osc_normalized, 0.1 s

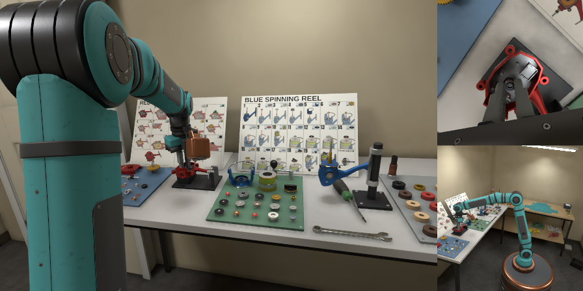R 758 189 59, 4 4 -100, 81 -59 1, 14. Base. Camera -18 -216 430, 89 31 -33, 31 -95 -7

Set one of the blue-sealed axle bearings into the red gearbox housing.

[-0.004, 0.001, -0.014, 0.005, 0.004, 0.002, 0.99, 0.000, 0.000, 0.000]
